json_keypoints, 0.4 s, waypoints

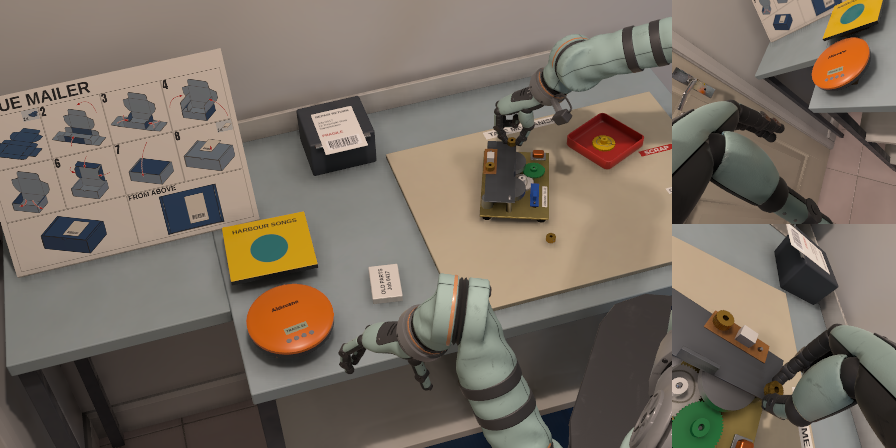R 407 -514 65, -1 0 -100, 100 -1 -1, 3, tips 11 29 104, 13 51 105, 5 37 55. L 392 102 193, 0 0 -100, -100 0 0, 81, tips 13 10 103, 18 -89 104, 3 -89 105. Base. Camera 83 775 1222, 33 -62 -71, -92 -40 -8
{"right": {"points": [408.8, -513.8, 185.3, 395.9, -513.9, 65.5, 418.5, -514.1, 65.2], "thumb": [11.5, 28.8, 103.9], "index": [12.9, 51.3, 105.3], "middle": [5.5, 36.6, 54.6]}, "left": {"points": [392.7, 102.1, 313.1, 342.0, 102.4, 193.2, 442.6, 102.3, 192.9], "thumb": [12.8, 10.3, 103.3], "index": [17.8, -89.0, 104.3], "middle": [3.4, -89.5, 105.3]}, "base": [0.0, 0.0, 0.000]}

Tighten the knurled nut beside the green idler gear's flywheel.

{"right": {"points": [408.4, -514.0, 185.9, 400.5, -506.8, 66.0, 414.5, -521.0, 65.9], "thumb": [14.3, 37.5, 101.2], "index": [14.8, 39.9, 101.5], "middle": [5.5, 37.1, 53.5]}, "left": {"points": [391.4, 102.4, 313.6, 341.0, 102.5, 193.6, 441.6, 102.4, 193.6]}, "base": [-0.1, 0.0, 0.000]}
